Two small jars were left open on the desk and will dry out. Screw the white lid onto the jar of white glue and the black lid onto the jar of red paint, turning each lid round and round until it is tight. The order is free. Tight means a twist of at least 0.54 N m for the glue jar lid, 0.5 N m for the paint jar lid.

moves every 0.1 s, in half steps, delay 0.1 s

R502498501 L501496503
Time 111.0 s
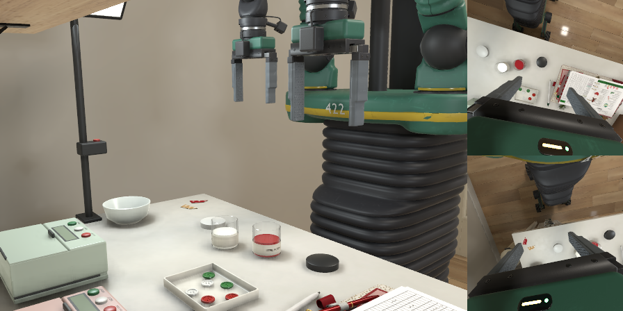C510 R512518537500600500563500422110e554409589 L537521435500600500563500422110e588424487

R496506502503510495500 L494504513500492500500
R491518503508524488495 L482516526500478500496
R483534500512540479500 L468528543500462500500
R475546497516554470500 L455538559500448500497
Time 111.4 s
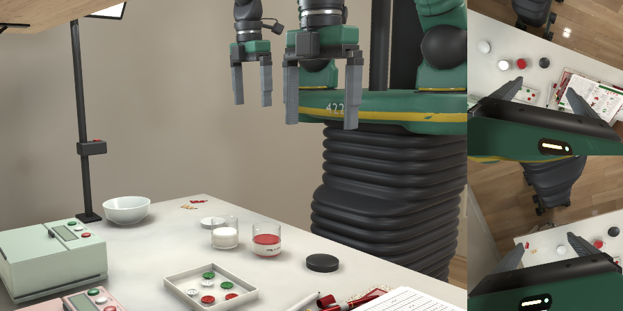C510 R510521537506600504553500415105e550409586 L534523439500600500572500430106e586424488

R473550496514562466500 L449544567500442500500
R473550496509562465495 L448546571500440500497
R477548494503560463500 L450544572499438502500
R477546491501558464500 L451544571499440502497
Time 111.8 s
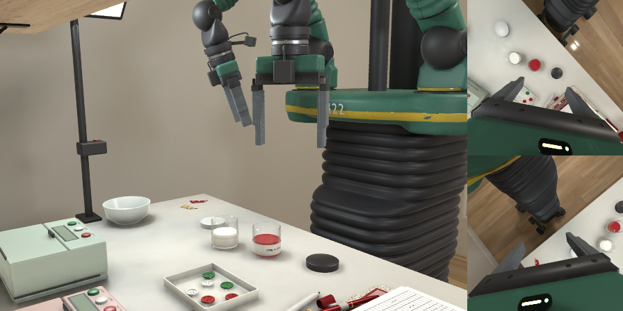C510 R504532536534594504511501401100e532417572 L523534453500600500594500467100e579426494

R475544490497558466500 L451544571500440500500
R475542487491558467495 L449546570500440500497
R473542486488558468500 L449546570499440502500
R471540485484556470500 L451544568499440502500
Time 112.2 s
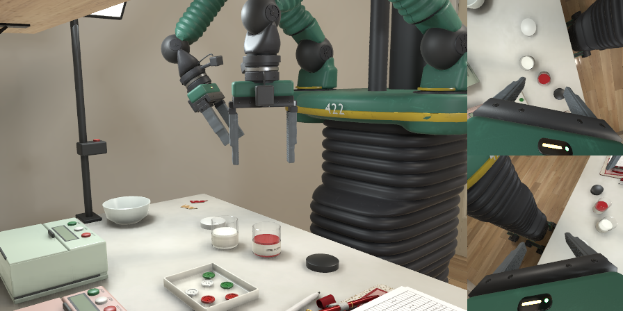C510 R499542533555581482468501405095e513429569 L512544468501600500599499512094e569432501

R479528488486542478500 L465532551502454501500
R492510494492520490500 L486512524e492512490
L501500503499496502500e510498468
R506494495501502503497 L506496495499500502497e512498465
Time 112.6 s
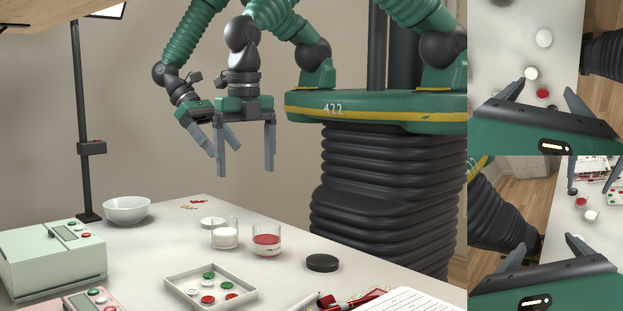C510 R494548532559571462446501416095e502438573 L505550477501600500593499538094e563437505

R497508493495514497500 L493508514502484501500e496510485
R481526489485536483500 L469528544502460501500e471530517
R475526490485538483500 L464530548500460500500e469532520
R484512499491520492500 L479514527e488516499
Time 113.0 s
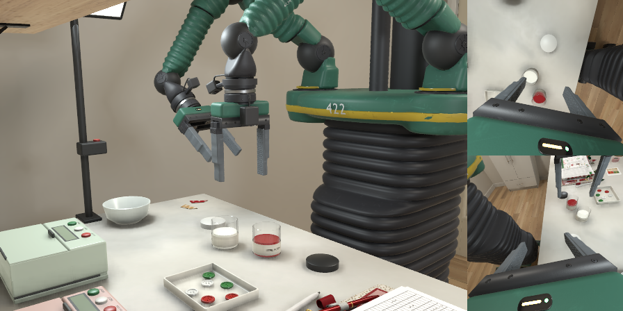C510 R492551530557565449433501426092e498442576 L502554482500600501584499554091e562439503

L498500506499496502500e501504481
R497506493493514495500 L494510515499484502497e492514494
R484522484483536486497 L473528539501460503500e471534521
R476526489483538486500 L467530545500460500500e470536526
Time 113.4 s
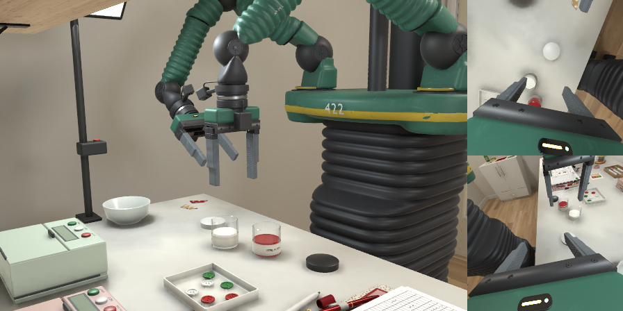C510 R490554528553559439424500435092e495445579 L498557487500600500576500565088e560441502

R484514499490520493500 L482514526500480500500e486520503
Le500506483
R495506494492516497500 L491508516501484503500
R479522485481536492496 L470526543501460503497e472540512
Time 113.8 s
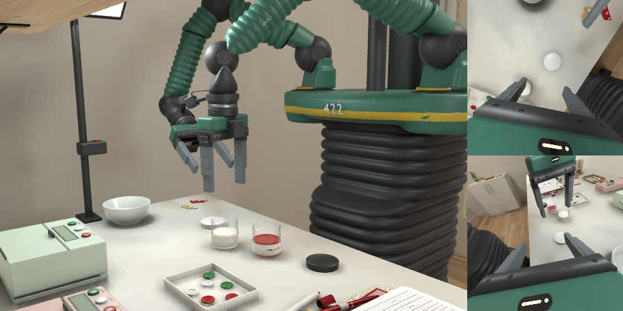C510 R486557528546551427416500446089e490452585 L494561492500600500565500576088e556446504

R475524490480536491500 L468530546500460500500e474544509
R484512499489520495500 L481516524e488526492
Le498510482
R499500497496508499500 L498502506501492503500
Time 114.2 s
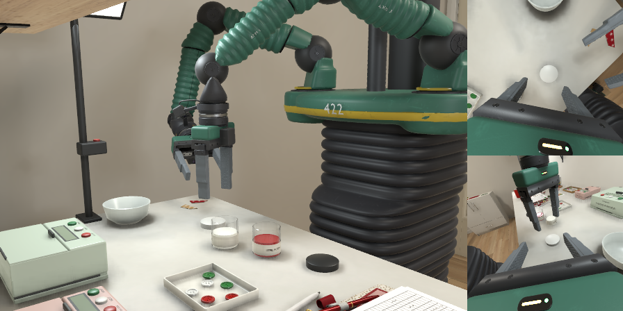C510 R482561526533541415407500464088e486460592 L488566499501600500548500588085e553453505

R490510493490520498500 L487512523501478503500
R486512495488522496500 L483514527500478500500
R493506500 L491508516498488499500
R499500502498504499500 L498500503500496500500
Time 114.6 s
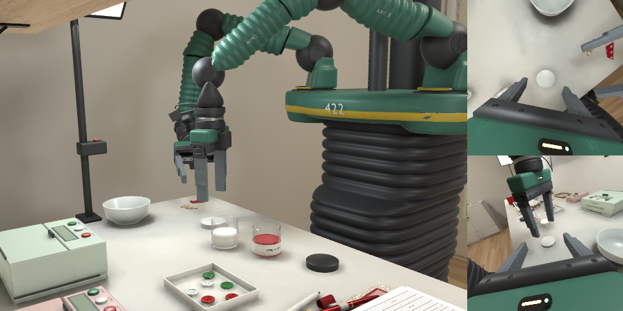C510 R480564525524535409403500475088e484464596 L486569503500600500537500593085e551456507

hold
R504496498
R504496498
hold
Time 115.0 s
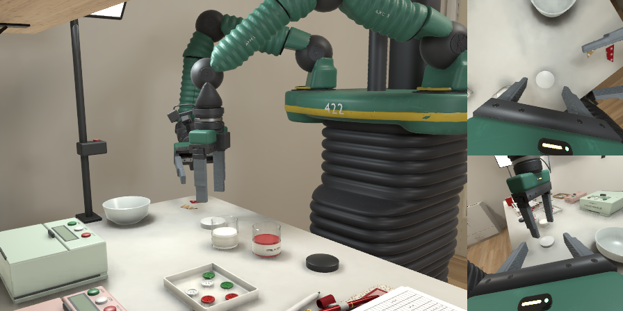C510 R480564525523534409403500476088e484465597 L486569503500600500536500593085e550456507

hold
hold
R504494501 L506494502
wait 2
R503496499
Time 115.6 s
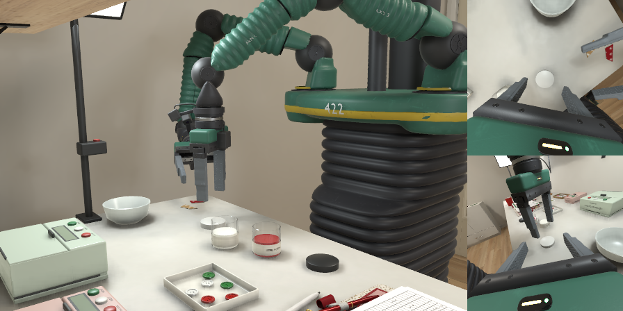C510 R480563525523534409403500476088e484464597 L486568503500600500536500593085e551456507

hold
L503502499500500500496
L503520499
L503542499499500502494e490532490
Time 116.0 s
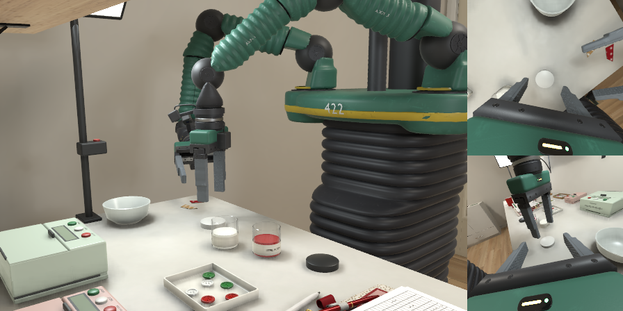C510 R480563525523534409403500476088e484464597 L486569503500600500536500593081e551456507

L504564498e486546485
L504570498e485554483
L504552498e490542490
L503526499
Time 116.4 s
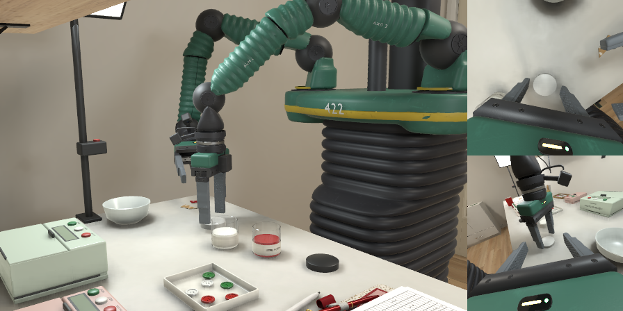C510 R480563525523534409403500476088e484464597 L486583503500600500536500593075e548465505

hold
hold
L503498499
L503498499500500500460
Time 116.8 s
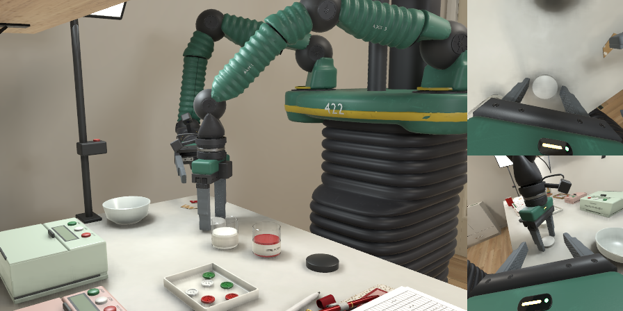C510 R480563525523534409403500476088e484464597 L486585503500600500536500593075e547467504

L503498499500500500460
L503496499500500500460
L503496499502500501460
L502496501502500501490
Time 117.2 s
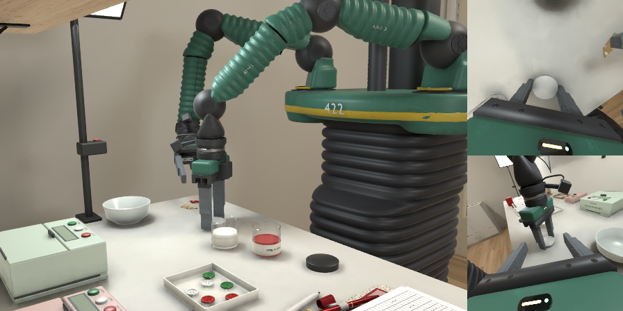C510 R480563525523534409403500476088e484464597 L486586503500600500536500593058e547467504

L502498501500500500490
L503498499500500500490
hold
hold
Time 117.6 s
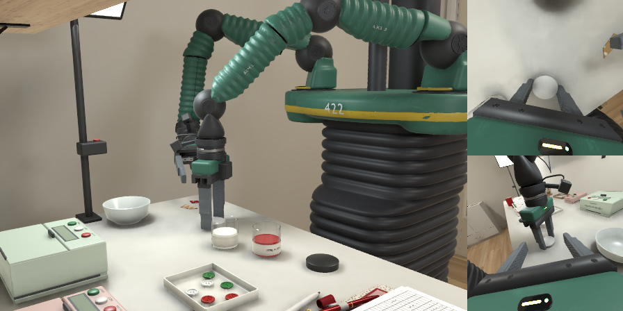C510 R480563525523534409403500476088e484464597 L486586503500600500536500593058e547467504

hold
hold
L503470499500498500500
R503498495 L503438499
R510498478 L503408495500496500500
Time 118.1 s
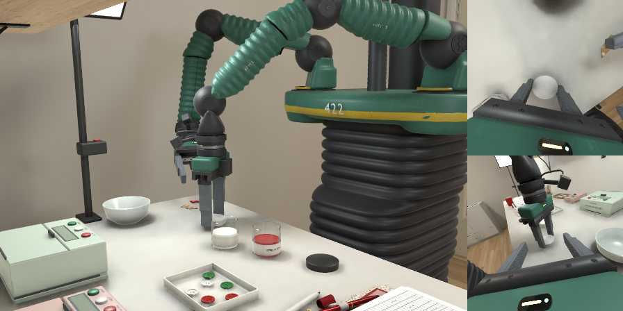C510 R480563525523534409403500476088e484464597 L486582503500600500535500594058e548466504

R516500455 L507396486500492500500
R521504427 L516410453500486500500
R525508411 L524440417499482497500
R527508402 L528468393501480498500
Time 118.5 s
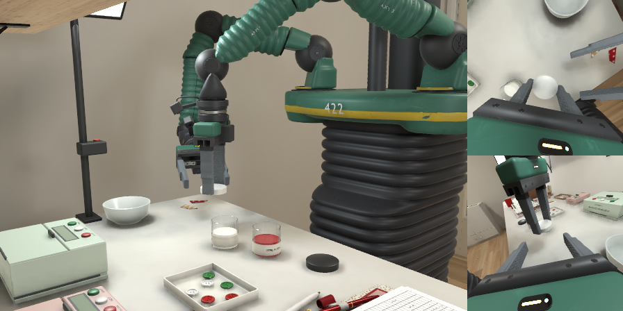C510 R483565514523534409403500475088e484466593 L488563496499600499528501596058e553452503

R528508400 L529484388501480498500e520500446
R528506403 L526490406500482500500e514506451
R528506407499500502500 L521492432500486500500
R523504424 L512494465
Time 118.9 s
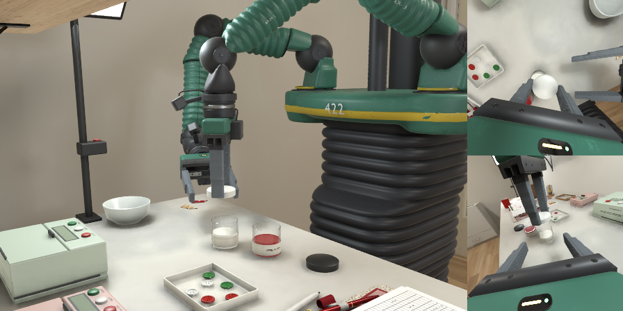C510 R489567492524534409403500475088e484470582 L493560474500600500514500599058e558450492

R517502444 L505496489
R509498470 L503498499497500501500
R504498488
hold
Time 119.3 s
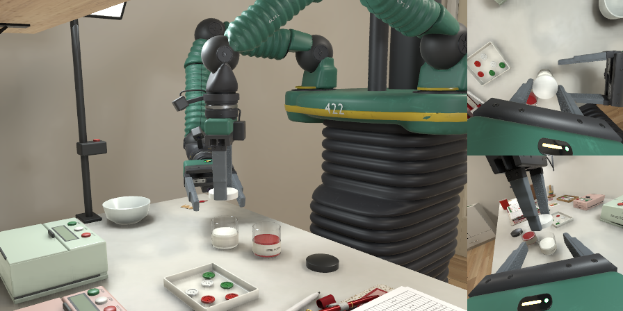C510 R491568482524534409403500475088e485473575 L494560471500600500513500599058e558450491

L502496501
R503496499
hold
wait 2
R506518487500500500495
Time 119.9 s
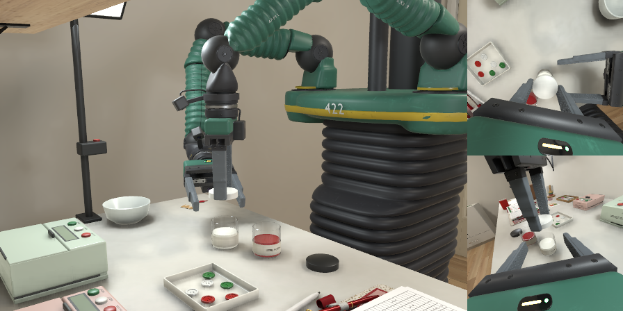C510 R491568481523534409403500475088e485474575 L494560471500600499513501599058e558450491

R510540471502500501488e504540469
R515556454e508562457
R516562445e512568455
R514546456
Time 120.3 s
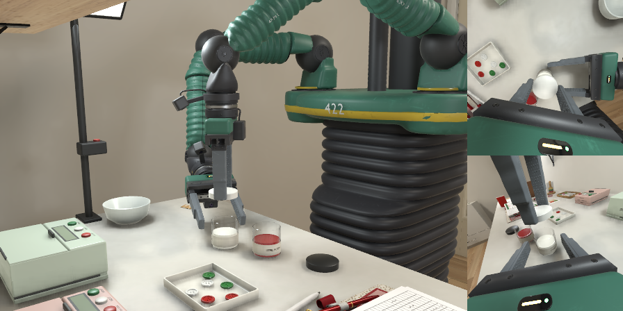C510 R493578474524534409403500475076e486481570 L494560471500600499513501599058e558450491

R508520474
R505504489500502500500
hold
hold
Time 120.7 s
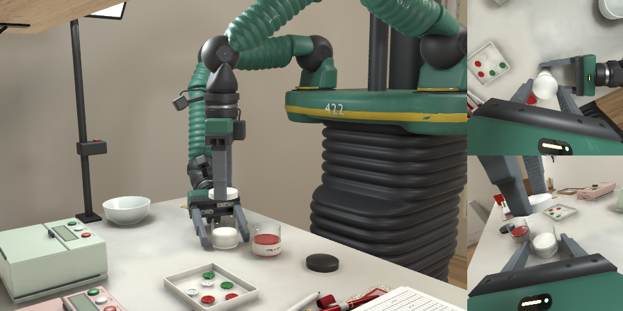C510 R495583469524534409403500475076e488489565 L494560471500600499513501599058e558450491

R502496501502500501460
R502496501500500500460
R503496499500500500460
R503498499500500500460
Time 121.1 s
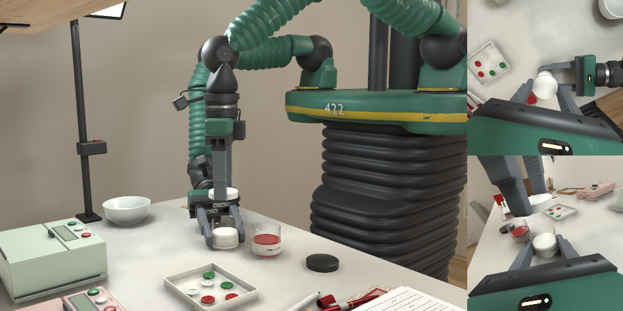C510 R495582469523534409403500475053e488489565 L494560471500600499513501599058e558450491

R503498499500500500490
R502498501500500500490
R502498501500500500490
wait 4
L503536499
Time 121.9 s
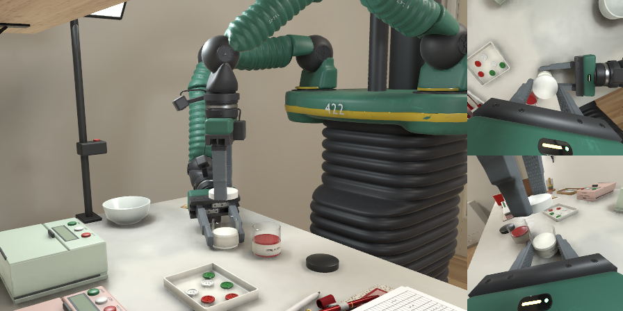C510 R495582469523534409403500475053e488489565 L494560471500600499513501599058e558450491

L504570501501500498500
L503556499
L503520499
hold
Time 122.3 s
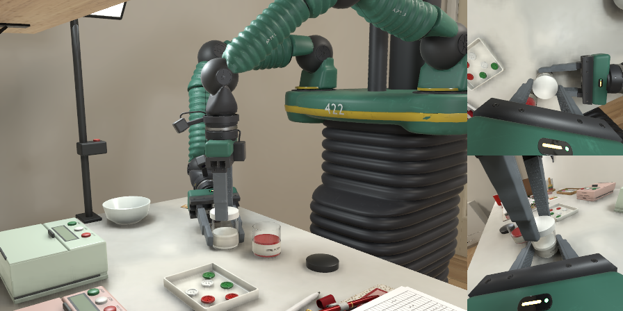C510 R495582469523534409403500475053e488489565 L494570471501600500513500599058e555457490

hold
hold
L502498501
hold
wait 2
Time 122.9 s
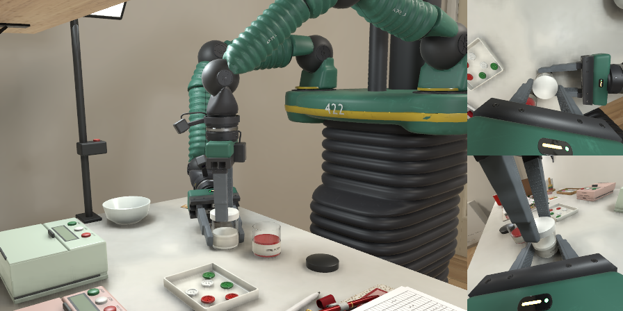C510 R495582469523534409403500475053e488489565 L494571471501600500513500599058e555457490

L503500499
L501504498501500503500
L500506500
L502506501
hold
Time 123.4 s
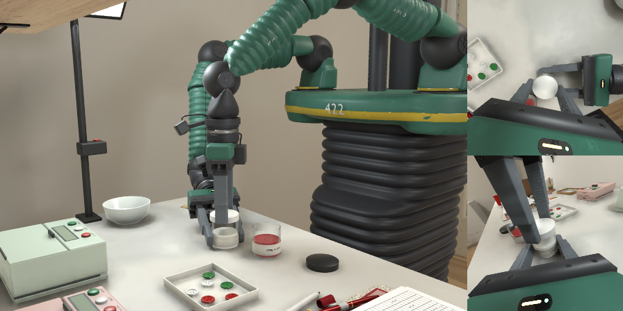C510 R495582469523534409403500475053e488489565 L494572471500600500513500599058e555457490

hold
L502502501
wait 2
L503502499
L501502498
L504502498
hold
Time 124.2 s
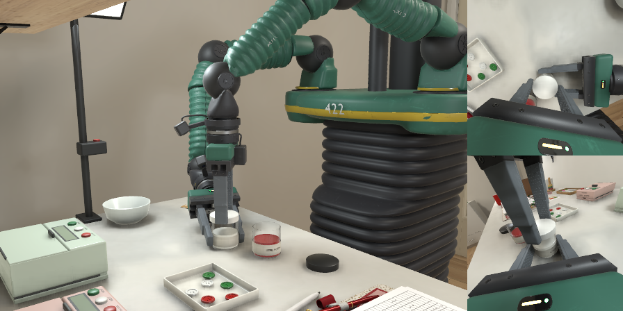C510 R495582469523534409403500475053e488489565 L494572471500600500513500599058e555458490

L506502499
L506502502
L504502501
hold
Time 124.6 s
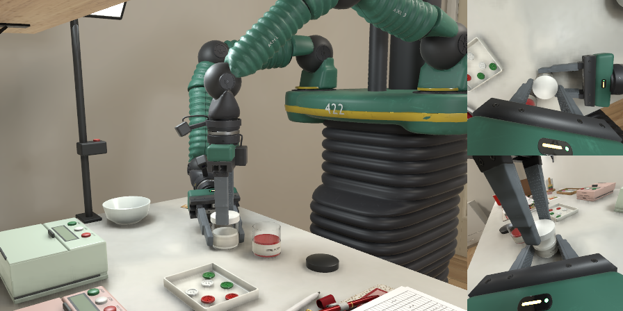C510 R495582469523534409403500475053e488489565 L494572471499600500513500599058e555457490

hold
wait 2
L500502500
L500506500500504500500
L503504499500528500500
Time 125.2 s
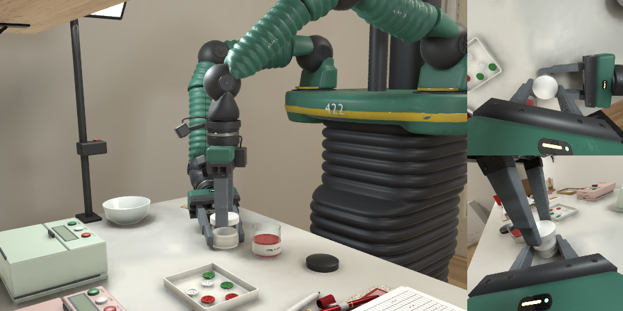C510 R494582469523534409403500475053e488489565 L494573471500600500513500599058e555458490

L503500499500556500500
L503500499500582500500
L503500499500600500500e509512470
L503500499500608500500
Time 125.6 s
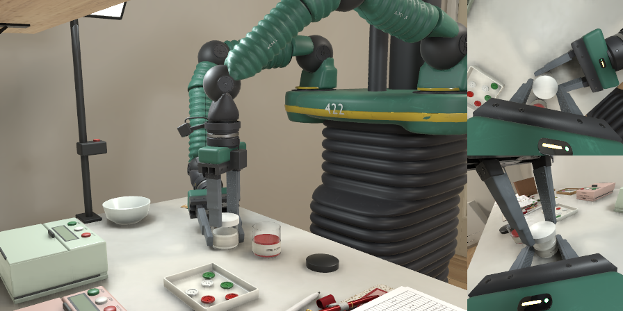C510 R494582469523534409403500475053e488489565 L494573471500600500557500582058e556459488

L503500499502610501500
L503500499500610500500
L502500501500610500500
L502500501500610500500
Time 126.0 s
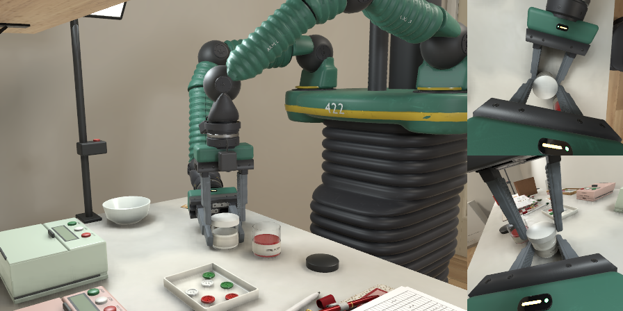C510 R494582469523534409403500475053e488489565 L494574471500600500599500515058e558460482

L502500501500610500500e511520474
L502500501502610501500
L503500499502610501500
L502500501500610500500
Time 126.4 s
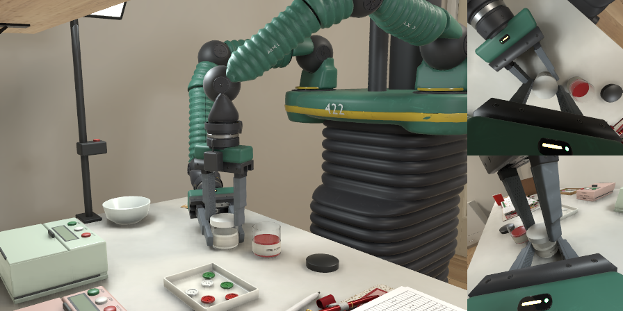C510 R494582469523534409403500475053e487489565 L494574471500600500578500438058e560463477

L502500501500610500500
L502500501500608500500
L502500501500608500500e509522480
L502500501500610500500
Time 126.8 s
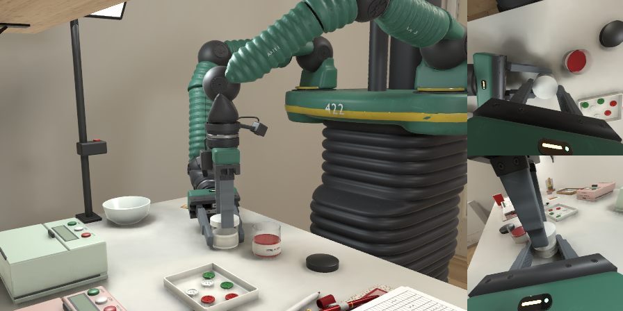C510 R495582469523534409403500475053e487489565 L494574471500600500508500400058e562466474

L502500501502610501500
L502500501502610501500
L502500501499610502500
L502500501499608502500e507520486
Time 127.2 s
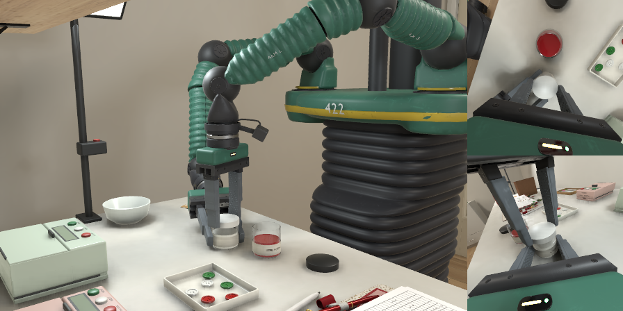C510 R495582469523534409403500475053e488489565 L494574471500600500432500427058e564469470

L502500501500606500500
L502500501502598501500
L502500501502586501500
L502500501499574502500
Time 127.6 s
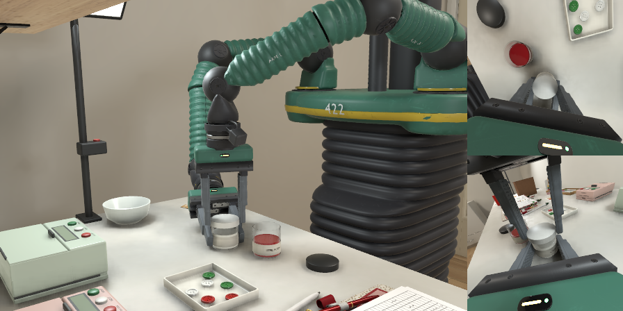C510 R494582469522534409403500476053e487489565 L494574471500600501400500492058e565472468

L502500501499562502500e503514492
L502500501500548500500
L503500499500536500490
L502500501500522500490
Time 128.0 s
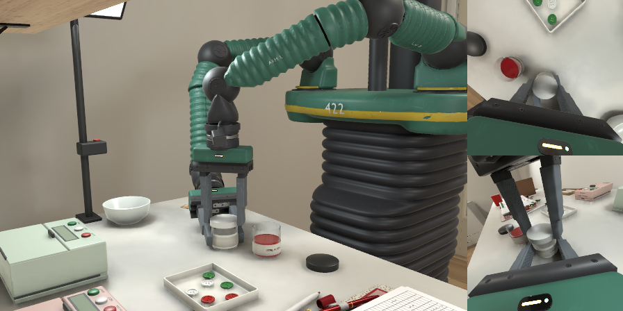C510 R494582469521534408403500477053e487489566 L494574471500600500405500530058e566474466

L502500501500510500490
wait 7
R504496501500494500525 L503500499500506500521
hold
L502498501
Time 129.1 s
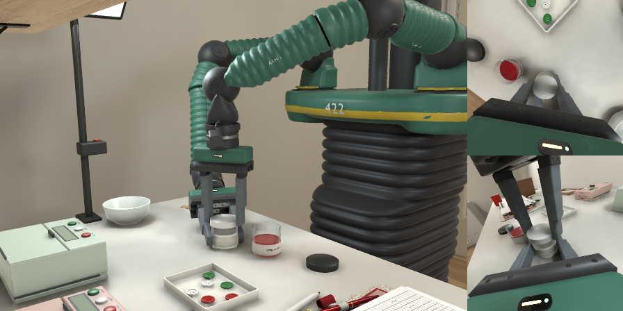C510 R494583469521534408403500478057e487489566 L494574471500600500406500535060e566474466

R503496499 L502496501
hold
hold
L503482499
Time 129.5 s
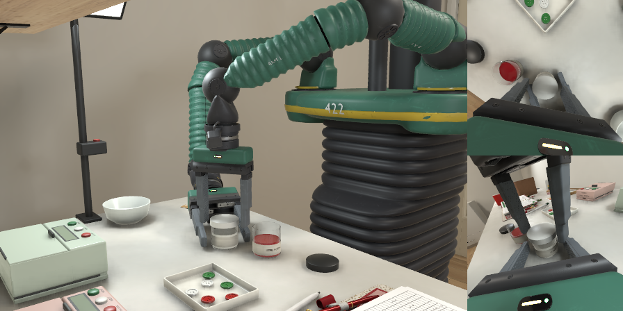C510 R495582469523534409403500475078e488489565 L494575471500600500407500537078e566474466

L503454499
L509440497502480501500
L524446490502444501500
L534464482500418500500e525464488
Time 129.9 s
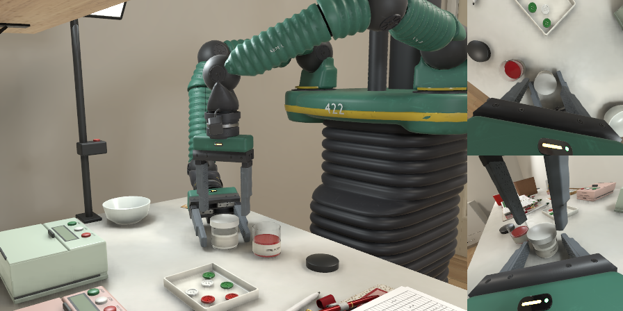C510 R495582469524534409403500475078e488489565 L494567471500600500405499531078e568469466

L538484477500408500500e522474489
L538498477501406498500e520480492
L536502479501406498500
R500488507 L538504480501406498503
